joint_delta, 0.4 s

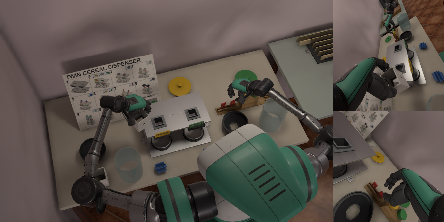R joints 40 56 -42 102 58 -55 12, 542 -238 914, 3 6 -100, 93 38 5, 15, tips 15 32 124, 24 61 125, 7 62 125, -10 40 66, -21 39 59. L joints 68 61 -55 99 100 -73 -37, 500 220 1041, 2 2 -100, -38 93 1, 54, tips 15 -13 124, 23 -82 125, 6 -82 125, -10 -42 56, -22 -41 51. Torso joints 300. Base. Camera -319 304 2464, 49 -12 -86, -27 -96 -2

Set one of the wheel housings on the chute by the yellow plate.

R500500500500501500500500t500500500i500499500m500500500r500500500l500500500 L524355478390511430370485t501476496i499511499m499515497r500500500l501501501 B500500500
